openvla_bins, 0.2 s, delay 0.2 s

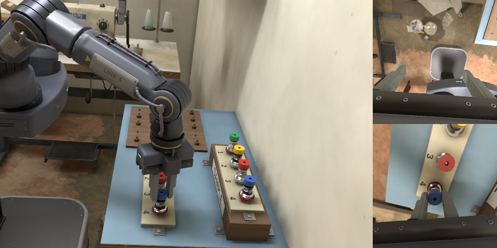R -54 151 860, -11 88 46, 90 -11 42, 26. L -235 -403 1440, -11 88 46, 9 47 -88, 110. Base. Camera 1451, 11 -88 -46

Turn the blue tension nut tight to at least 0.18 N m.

128 128 128 119 200 165 37 128 128 128 128 128 128 255 128 128 128
